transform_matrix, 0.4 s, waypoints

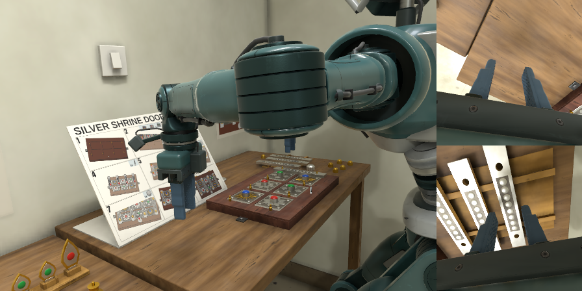R 471 -372 57, 0 -1 -100, 1 -100 1, 36. L 330 410 113, 0 0 -100, 34 -94 0, 40. Base. Camera -88 834 359, 60 -77 -21, -80 -60 -5
right matrix: 1.000 0.009 0.003 0.471 0.009 -1.000 -0.006 -0.372 0.003 0.006 -1.000 0.057; gripper: 0.036
left matrix: 0.939 0.344 0.000 0.330 0.344 -0.939 -0.002 0.410 -0.001 0.002 -1.000 0.113; gripper: 0.040
base: 0.000 0.000 0.000

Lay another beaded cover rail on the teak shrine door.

right matrix: 1.000 0.010 0.003 0.472 0.010 -1.000 -0.008 -0.372 0.003 0.008 -1.000 0.028
left matrix: 0.939 0.344 0.000 0.330 0.344 -0.939 -0.002 0.410 -0.001 0.001 -1.000 0.113
